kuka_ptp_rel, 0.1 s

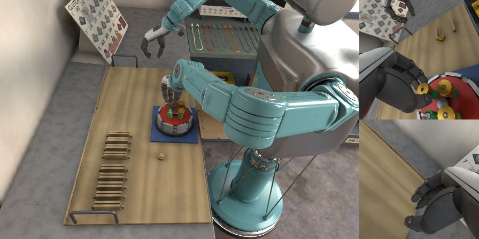R joints 114 61 -107 116 61 -64 64, 536 -271 969, 1 0 -100, 100 0 1, 26, tips 15 26 125, 24 68 125, 6 67 125. L joints 121 30 -115 113 87 -35 22, 465 21 964, 1 0 -100, -45 89 -1, 17, tips 15 -31 124, 24 -63 125, 6 -63 125. Torso joints 262. Base. Camera 508 676 1552, -8 -69 -72, -100 4 8

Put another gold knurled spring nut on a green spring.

R: PTP_REL {A1 -0.27, A2 -0.04, A3 -0.11, A4 -0.13, A5 -0.20, A6 0.23, A7 0.05}
R: GRIP(26.2)
L: PTP_REL {A1 -5.59, A2 0.56, A3 6.02, A4 -3.85, A5 6.55, A6 -5.07, A7 -14.93}
L: GRIP(1.7)
SET_torso({t1 1.6})
